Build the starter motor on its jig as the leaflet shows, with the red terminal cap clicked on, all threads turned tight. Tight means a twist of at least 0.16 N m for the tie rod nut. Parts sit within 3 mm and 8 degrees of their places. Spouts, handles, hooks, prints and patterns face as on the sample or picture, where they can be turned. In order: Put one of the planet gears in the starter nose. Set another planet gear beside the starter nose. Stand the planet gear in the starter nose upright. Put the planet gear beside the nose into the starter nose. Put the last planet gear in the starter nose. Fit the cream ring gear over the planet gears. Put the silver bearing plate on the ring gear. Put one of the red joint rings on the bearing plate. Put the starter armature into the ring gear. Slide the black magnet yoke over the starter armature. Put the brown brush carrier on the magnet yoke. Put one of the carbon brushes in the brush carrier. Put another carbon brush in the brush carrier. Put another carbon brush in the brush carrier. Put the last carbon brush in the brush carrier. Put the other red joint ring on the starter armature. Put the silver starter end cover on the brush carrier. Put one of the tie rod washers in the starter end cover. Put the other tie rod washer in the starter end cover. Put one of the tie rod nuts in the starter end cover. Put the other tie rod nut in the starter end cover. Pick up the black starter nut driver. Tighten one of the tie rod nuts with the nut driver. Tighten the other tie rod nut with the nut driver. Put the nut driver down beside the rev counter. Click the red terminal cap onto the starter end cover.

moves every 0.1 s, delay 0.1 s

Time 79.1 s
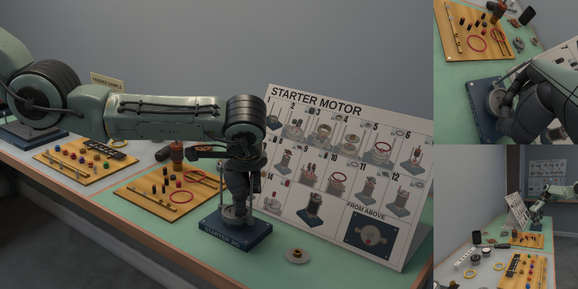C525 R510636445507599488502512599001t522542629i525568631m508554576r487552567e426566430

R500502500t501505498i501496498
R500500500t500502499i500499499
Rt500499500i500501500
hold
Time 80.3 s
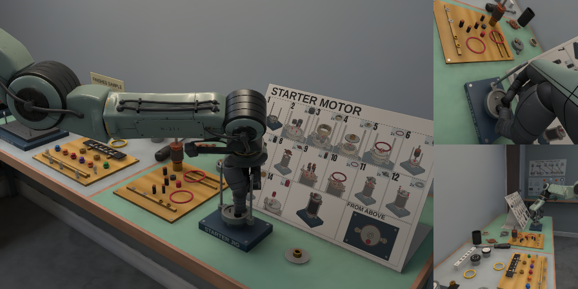C525 R510631445507599488502512599006t522539629i524573631m508554577r487552568e425566430

R497460505500502501500m500500507r500499506
R492460513501506501500m500500507r500499507
R486464522501511502500m500500506r500499506
R482468529502515502500m500499504r500498505
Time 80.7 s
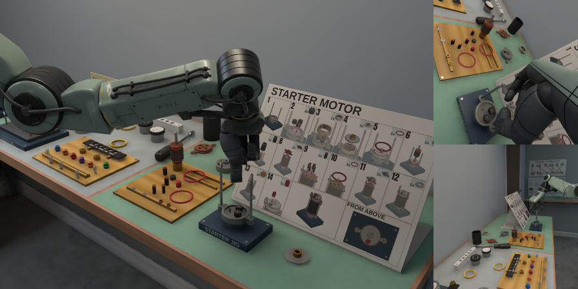C525 R507614450505599489511511599005t522539629i524574630m508553587r487549577e422571432

R479474534502517503500m500500502
R477481535503518503500m500500502
R476489536503518502500
R476496536504518502500
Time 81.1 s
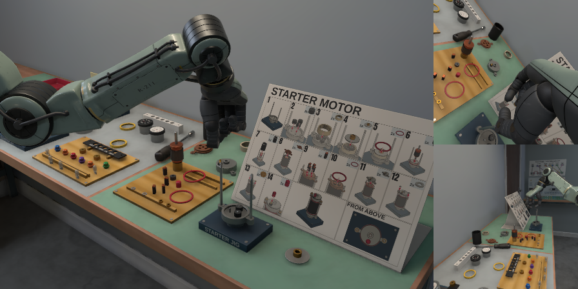C525 R497605465500600491536508593005t522539629i524574630m508553589r487548579e412580439

R475504536504519502500
R475513535503519502500
R475520534503518501500
R475526532504518501500
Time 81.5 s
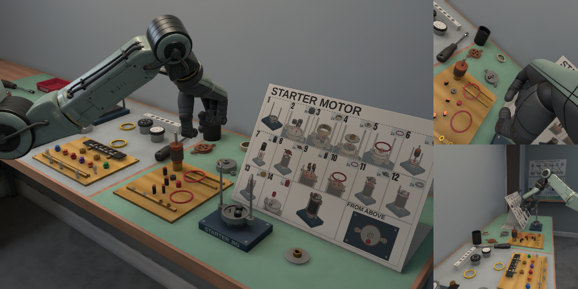C525 R486609481496600497561505579005t522539629i524574630m508553590r487548579e397589445

R476531530504517500500
R478536528503515500500
R480538525503513500500
R481537522503512499500
